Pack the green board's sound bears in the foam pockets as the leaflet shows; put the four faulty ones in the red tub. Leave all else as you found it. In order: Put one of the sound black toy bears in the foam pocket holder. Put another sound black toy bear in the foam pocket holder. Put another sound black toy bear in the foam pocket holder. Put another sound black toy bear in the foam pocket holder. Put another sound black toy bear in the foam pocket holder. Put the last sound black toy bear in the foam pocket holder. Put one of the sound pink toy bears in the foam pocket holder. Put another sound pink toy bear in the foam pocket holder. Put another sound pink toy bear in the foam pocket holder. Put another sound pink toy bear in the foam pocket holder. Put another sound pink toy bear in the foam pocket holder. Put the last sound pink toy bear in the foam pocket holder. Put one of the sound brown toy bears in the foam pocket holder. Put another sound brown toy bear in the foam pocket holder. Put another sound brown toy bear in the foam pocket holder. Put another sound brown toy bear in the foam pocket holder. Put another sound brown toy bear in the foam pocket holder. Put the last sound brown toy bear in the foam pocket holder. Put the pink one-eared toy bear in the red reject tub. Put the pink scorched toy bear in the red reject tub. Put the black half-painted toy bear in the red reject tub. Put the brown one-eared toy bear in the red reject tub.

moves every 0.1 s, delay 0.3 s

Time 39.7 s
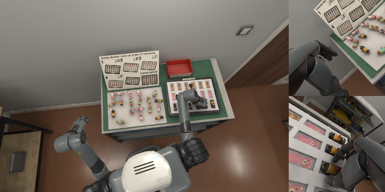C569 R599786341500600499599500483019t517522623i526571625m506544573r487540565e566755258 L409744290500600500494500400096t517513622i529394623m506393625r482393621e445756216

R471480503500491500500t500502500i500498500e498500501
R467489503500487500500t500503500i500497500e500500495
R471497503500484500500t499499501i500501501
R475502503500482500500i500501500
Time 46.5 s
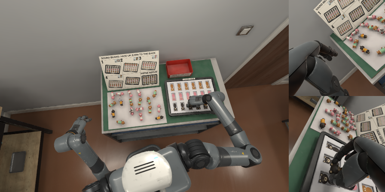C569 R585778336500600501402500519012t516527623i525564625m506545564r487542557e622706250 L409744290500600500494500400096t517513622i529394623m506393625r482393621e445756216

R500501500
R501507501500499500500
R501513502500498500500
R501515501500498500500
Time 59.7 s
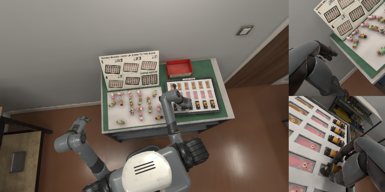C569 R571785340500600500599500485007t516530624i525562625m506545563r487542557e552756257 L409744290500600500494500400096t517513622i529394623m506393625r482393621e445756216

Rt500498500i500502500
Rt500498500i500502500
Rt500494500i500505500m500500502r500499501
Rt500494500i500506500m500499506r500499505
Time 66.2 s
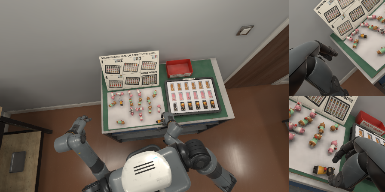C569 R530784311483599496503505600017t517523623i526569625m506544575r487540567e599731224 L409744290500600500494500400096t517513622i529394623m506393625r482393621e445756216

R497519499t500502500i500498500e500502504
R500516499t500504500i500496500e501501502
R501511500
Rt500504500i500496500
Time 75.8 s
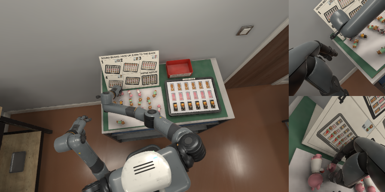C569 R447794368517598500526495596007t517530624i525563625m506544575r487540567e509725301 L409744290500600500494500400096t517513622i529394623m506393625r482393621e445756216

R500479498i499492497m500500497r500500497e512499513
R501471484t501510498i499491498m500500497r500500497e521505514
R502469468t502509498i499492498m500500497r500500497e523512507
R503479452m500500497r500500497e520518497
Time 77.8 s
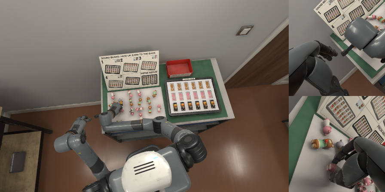C569 R448794333517599500526495596009t516529623i525564625m506545564r487542557e522739294 L409744290500600500494500400096t517513622i529394623m506393625r482393621e445756216

Rm500499507r500498506
Ri500501500m500499507r500498506
Rt501499500m500500506r500500506
Rm500500504r500500504
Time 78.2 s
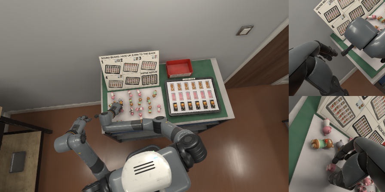C569 R448794333517599500526495596014t516526623i525567625m506544568r487541560e522739294 L409744290500600500494500400096t517513622i529394623m506393625r482393621e445756216

Rm500500503
hold
Rr500500501
R500499500
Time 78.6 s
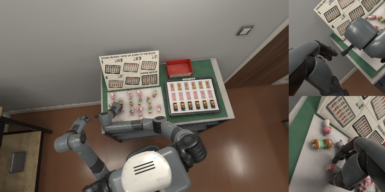C569 R448794333517599500526495596014t517525623i525568625m506544575r487540566e522739294 L409744290500600500494500400096t517513622i529394623m506393625r482393621e445756216

R500492500
R502483500
R508474496
R514471492e515503507
R517479491
R515491492
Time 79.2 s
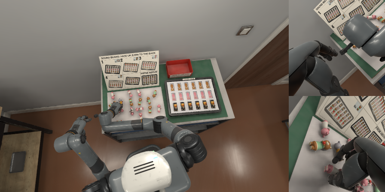C569 R448789333517599500526495596014t517525623i525568625m506544575r487540567e524739296 L409744290500600500494500400096t517513622i529394623m506393625r482393621e445756216

R509498495
hold
hold
hold
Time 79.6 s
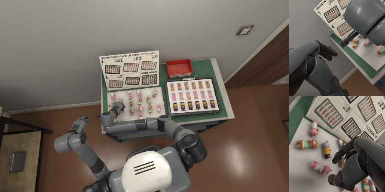C569 R455782330517599500526495596014t517525623i525568625m506544575r487540567e530741297 L410744290500600500494500400096t517513622i529394623m506393625r482393621e445756216

R495502502502500500500t500502500i500498500
R490505505504500500500
R485508507507500500500t500506499i499494498m500500498r500500498
R484510507508500500500t500499500i500499500m500501500r500501500
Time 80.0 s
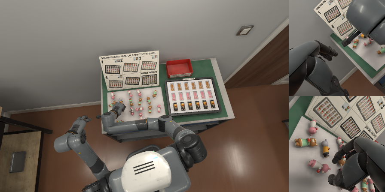C569 R455782330517599500526495596014t517525623i525568625m506544575r487540567e529741297 L409744290500600500494500400096t517513622i529394623m506393625r482393621e445756216

R489513504t500503500i500497500m500500499r500500499
R496514502502500500500t500499501i500502501m500500501r500500501
R500513502t500502500i500499500
R501511503t500499500i500502500
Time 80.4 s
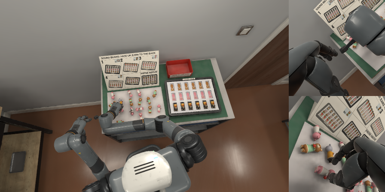C569 R449786333518598510527486595010t517528623i525564624m506544574r487541566e524739296 L409744290500600500494500400096t517513622i529394623m506393625r482393621e445756216

R500506504t500499500
R500501505
R500498507
R500497508
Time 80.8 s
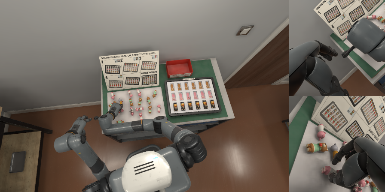C569 R448791334518598510526485595009t517528623i525565624m506544575r487540567e523739295 L409744290500600500494500400096t517513622i529394623m506393625r482393621e445756216

R500497509
R500498509
R500500510
R500500510
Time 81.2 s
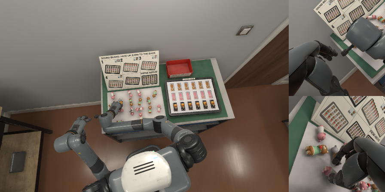C569 R448790337518598510526485595011t517527623i525565624m506544575r487540567e523738296 L409744290500600500494500400096t517513622i529394623m506393625r482393621e445756216

R500500510
R500499509
R500494507e501495507
R502489503t500496500i500504500
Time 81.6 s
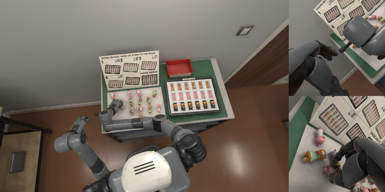C569 R448790341518598510526485595011t517527623i525565625m506544575r487540567e522737297 L409744290500600500494500400096t517513622i529394623m506393625r482393621e445756216

R509485492496500500500
R516483481492500500500
R516485481492500500500
R512490486495500500500
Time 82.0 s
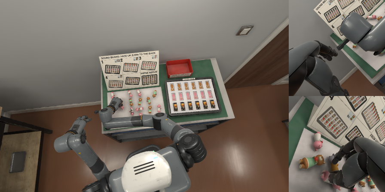C569 R449787343518598510526486595014t517526623i525567625m506544575r487540567e524736299 L409744290500600500494500400096t517513622i529394623m506393625r482393621e445756216

R506495492
R501499497499500499500
hold
hold
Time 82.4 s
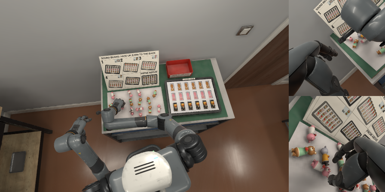C569 R455781335517599501526495596017t517524623i526569625m506544575r487540567e530739299 L410744290500600500494500400096t517513622i529394623m506393625r482393621e445756216

R502504505500507500500t500498500i500502500
R504509509500514500500
R503513510500516500500
R502516509500514500500
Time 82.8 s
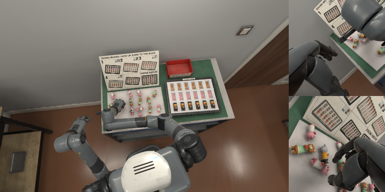C569 R454782335518598500527495596017t517524623i526569625m506544575r487540567e528739298 L409744290500600500494500400096t517513622i529394623m506393625r482393621e445756216

R501518505500508500500
R500518501t500503500i500498500
R501515500t500505500i500496500
R500511499i500501500
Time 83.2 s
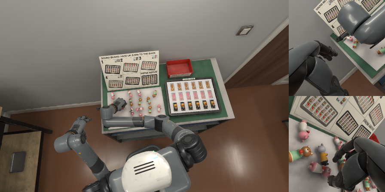C569 R456788339517598496547495588019t517522623i526571625m506544575r487540567e523738296 L409744290500600500494500400096t517513622i529394623m506393625r482393621e445756216

R500506500t500504500
Rt500503500
Rt500503500
Rt500503500i500501500
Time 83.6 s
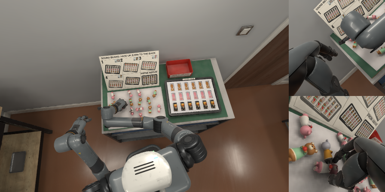C569 R456794339517598496548495588014t517526623i526570625m506544575r487540567e522739295 L409744290500600500494500400096t517513622i529394623m506393625r482393621e445756216

Rt500503500
Rt500503500
Rt500503500i500501500
Rt500503500
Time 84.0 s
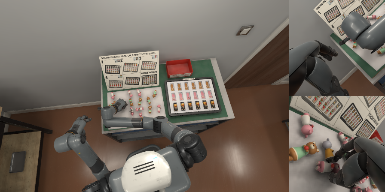C569 R456794339517598496547495588012t517530623i526572625m506544575r487540567e523739295 L409744290500600500494500400096t517513622i529394623m506393625r482393621e445756216

Rt500503500
Rt500503500
Rt500499500
Rt501502499i500496500r500500499
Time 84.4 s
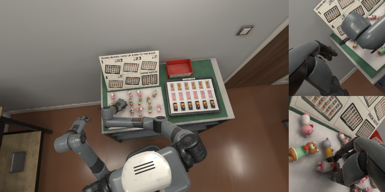C569 R456794339517598496547495588010t517533624i526573625m506544575r487540567e523739295 L409744290500600500494500400096t517513622i529394623m506393625r482393621e445756216

Rt501506498i500493499m500500497r500500497
R500499500t501503499i500494499m500500498r500500498
R500496500t500497500i500496500m500500499r500499500
R500491500t500489500i500499500m500500502r500500502
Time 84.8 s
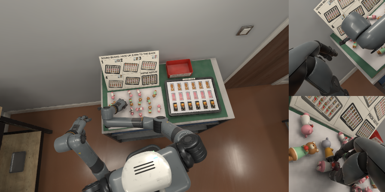C569 R456794339517598496547495588008t517533623i526573625m506544574r487540566e523739295 L409744290500600500494500400096t517513622i529394623m506393625r482393621e445756216

R500486499t500489500r500500502e502497505
R500483499500497500500t500490500i500501500m500500502
R501482499500492500500t500496500
R502485498500487500500
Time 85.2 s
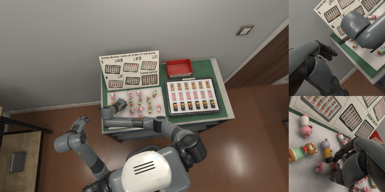C569 R456791339517598496547495588013t517527623i526570625m506544574r487540566e523738296 L409744290500600500494500400096t517513622i529394623m506393625r482393621e445756216

R502489497500485500500
R502492497500486500500
R502492497500488500500
R501494497500492500500
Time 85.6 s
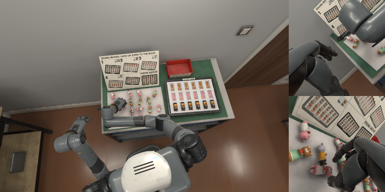C569 R456784339517598499535495594020t517521623i526571625m506544575r487540567e529739299 L409744290500600500494500400096t517513622i529394623m506393625r482393621e445756216

hold
hold
R501505504500501500500
R502510507500502500500
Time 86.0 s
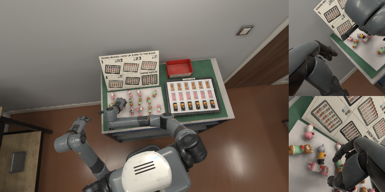C569 R457782338517598501520495598020t517521623i526571625m506544575r487540567e533739300 L409744290500600500494500400096t517513622i529394623m506393625r482393621e445756216

R503513508500502500500
R502514506500502500500
R501517503
R500519501t500503500i500498500
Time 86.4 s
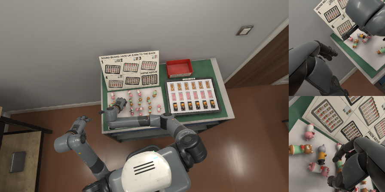C569 R457784340517598501522495597020t517521623i526571625m506544575r487540567e533739300 L409744290500600500494500400096t517513622i529394623m506393625r482393621e445756216

R500516500t500505500i500496500e500501500
R501511500e501500501
R501505500t500504500i500496500
Rt500503500i500496500
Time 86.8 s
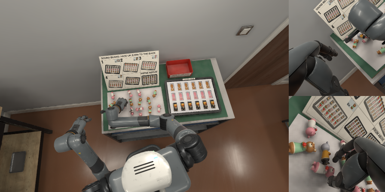C569 R458792341518598501524495597018t517522623i526570625m506544575r487540567e532740299 L409744290500600500494500400096t517513622i529394623m506393625r482393621e445756216

Rt500499500i500501500
Rt501503499i500497499m500500499
R500499500t501507499i500493498m500500497r500500497
R500489500t501509498i499490497
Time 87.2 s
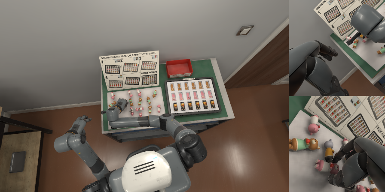C569 R458794341517598501523495597013t517526623i525567625m506544575r487540567e533740299 L409744290500600500494500400096t517513622i529394623m506393625r482393621e445756216

R503476501m500500497r500500497
R515464502500501500500t501509498i499491498m500500497r500500497
R531461503500503500500m500500497r500500497
R549473506500506500500m500500497r500500497e540503505
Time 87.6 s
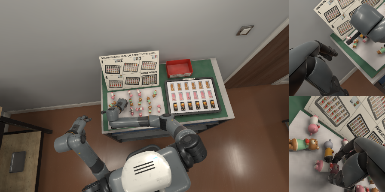C569 R458791341517598501523495597011t517527623i525565624m506544572r487540564e533740300 L409744290500600500494500400096t517513622i529394623m506393625r482393621e445756216

R562489508500510500500m500500497r500500497e547505500
R565497508499514499500e540516480
R562498508500517499500m500500497r500501498e521528454
R561499507500519499500e509529444
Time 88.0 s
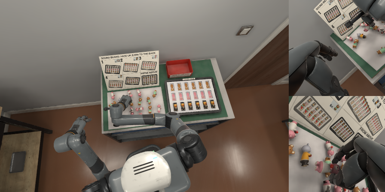C569 R473778343517599500529495595011t516527623i525565625m506544568r487540560e549741301 L409744290500600500494500400096t517513622i529394623m506393625r482393621e445756216

R561500506500520499500e505521451
R561501507500520498500m500501498r500501499e505513462
R562501508500519498500e505508470
R562500508500519499500e505506476
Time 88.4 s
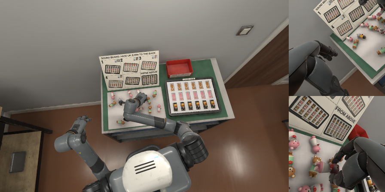C569 R500777346515599495552496585011t516527623i525565625m506544565r487541558e556752282 L409744290500600500494500400096t517513622i529394623m506393625r482393621e445756216

R561500508500520499500e505504482
R560500507500520499500e504502487
R560500507500520499500e504501491
R561499507500519499500e504501495
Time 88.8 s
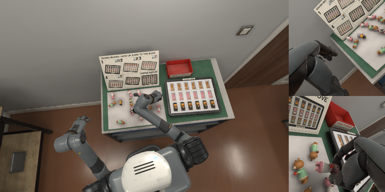C569 R526777349514599490574496567011t516527623i525565625m506545564r487542557e558754271 L409744290500600500494500400096t517513622i529394623m506393625r482393621e445756216

R561500507500519499500e504500499
R561500507500520499500e504499503
R560500507500520499500e505498508
R560499507500519499500t503509498r500501499e507497511
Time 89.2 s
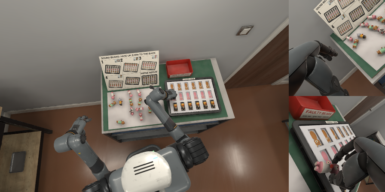C569 R551776351511599487590496544011t516527623i525565625m506545564r487542557e560755269 L409744290500600500494500400096t517513622i529394623m506393625r482393621e445756216

R560499508500519499500e507496514
R561499508500519499500e505495517
R562499508501519499500e500494521
R565499507501517499500e497493524
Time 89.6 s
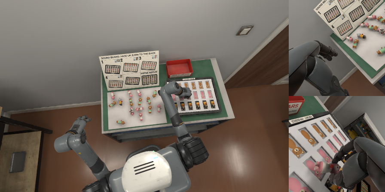C569 R577776354507598484599496516011t516527623i525565625m506545564r486543557e563753273 L409744290500600500494500400096t517513622i529394623m506393625r482393621e445756216

R567499507500515499500e497490529
R564501507500511499500e506488526
R558504507500507499500
R543508505
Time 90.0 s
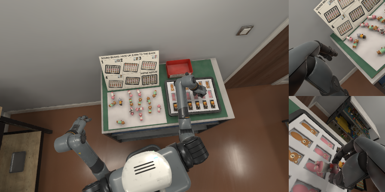C569 R604775357502598483599496490012t517527623i525565625m506545564r486543556e562750284 L409744290500600500494500400096t517513622i529394623m506393625r482393621e445756216

R528510503
R513507501
hold
hold
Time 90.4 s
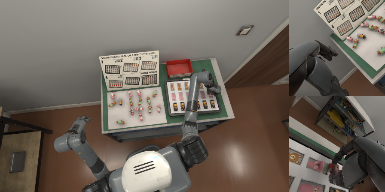C569 R625778360501598482598496481012t517527623i525565625m506545564r486543556e569746290 L410744290500600500494500400096t517513622i529394623m506393625r482393621e445756216

hold
R498507499500505500500
R497514498500510500500
R497516498500510500500
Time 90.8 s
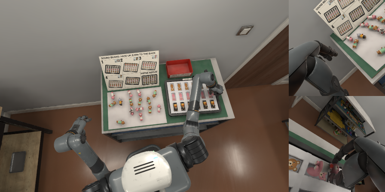C569 R627779360501598482598495481012t517527623i525565625m506545564r486543556e569745290 L409744290500600500494500400096t517513622i529394623m506393625r482393621e445756216

R498514499500508500500t502507499i500493498
R499510500500505500500t501502500i500498500
R500505500t500499500i500501500
Rt500499500i500501500
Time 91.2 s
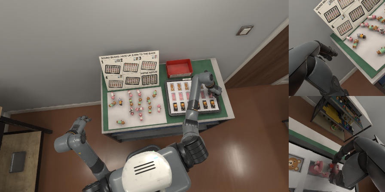C569 R626784359499598482595495469012t517527623i525565625m506545564r486543556e567744293 L409744290500600500494500400096t517513622i529394623m506393625r482393621e445756216

Rt500498500i500502500
Rt500498500i500502500
Rt500496500i500505500m500500502r500499502
Rm500499505r500499505
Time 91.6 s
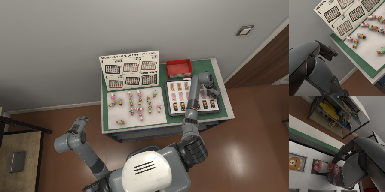C569 R626786359499598482594495466014t517525623i525567625m506545564r486543556e567744293 L409744290500600500494500400096t517513622i529394623m506393625r482393621e445756216

Rt500497500m500498507r500499505
R500498500m500499507r500499505
R500489500m500500506r500499505
R496479499t501502500i500497500m500501504r500499505
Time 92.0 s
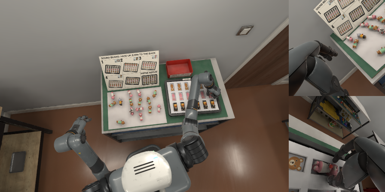C569 R626786359499598482594495466020t517522623i526572625m506544567r487542560e567744293 L409744290500600500494500400096t517513622i529394623m506393625r482393621e445756216

R479476495501496500500t501505499i500496499r500499503
R460480490501491500500t500502500i500498500
R451489487500483500500t500502500i500497500
R450497487500476500500t500505499i500494499m500500498r500500498
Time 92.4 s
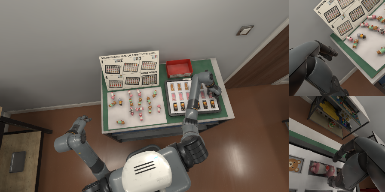C569 R625780359499598483594495467019t517522623i526571625m506544574r487541566e566745292 L409744290500600500494500400096t517513622i529394623m506393625r482393621e445756216

R456502488501472500500t500499500i500501500m500500501r500500501
R463503490501472501500m500500501r500500501
R467502491501472501500
R469501492501472501500i500501500e503506461
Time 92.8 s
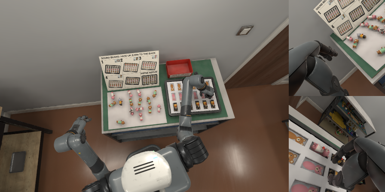C569 R605776354504599485600495495012t517526623i525565624m506544574r487540565e558753276 L409744290500600500494500400096t517513622i529394623m506393625r482393621e445756216

R469501492501472501500e521502461
R469502492501472501500e537497463
R469502492501472502500e544492467
R469502491500472502500e534490471
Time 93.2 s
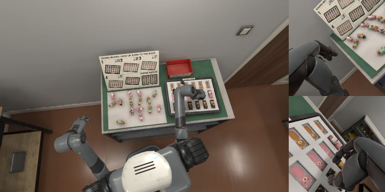C569 R591777351509599489593495536017t517523623i526569625m506544575r487540567e560756259 L409744290500600500494500400096t517513622i529394623m506393625r482393621e445756216

R469502491500472502500e521491473
R469502492501472503500e516492475
R469502492501472503500e510493477
R470501492500472502500e508493480
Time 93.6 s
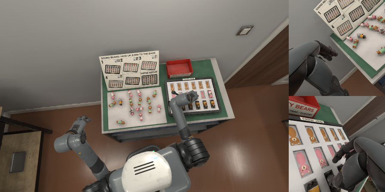C569 R577778347511599494570496571017t517523623i526569625m506544575r487540567e574752246 L410744290500600500494500400096t517513622i529394623m506393625r482393621e445756216

R471501492500472502500e513491484
R471502493500472502500
R470502493500472502500
R470501493500472502500
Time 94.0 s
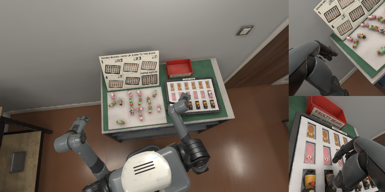C569 R564778344510600499536498593017t517523623i526569625m506544575r487540567e579749237 L409744290500600500494500400096t517513622i529394623m506393625r482393621e445756216

R470501492500472502500
R470502493499472502500
R471502493499472502500
R471502493499472502500
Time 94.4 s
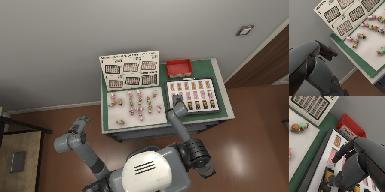C569 R551779341507600502495498600017t517523623i526569625m506544575r487540567e587744235 L409744290500600500494500400096t517513622i529394623m506393625r482393621e445756216

R471501493499472502500
R470501493499472501500
R470502494499472501500
R470502494499472501500
